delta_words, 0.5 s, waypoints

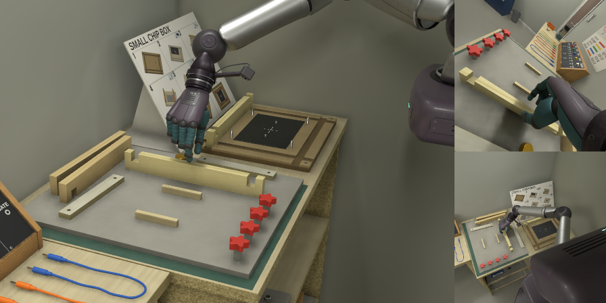R -51 547 1206, 1 100 0, -36 1 -93, 15, tips 15 25 124, 16 68 125, 6 43 74, -10 40 66, -22 39 59. Base. Camera 630, 2 41 91, 100 -4 0

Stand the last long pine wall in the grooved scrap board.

R left 1 down 21 away 1 tipaway 0 close 1t500500500i500500500m500500500l500500500 B500500500
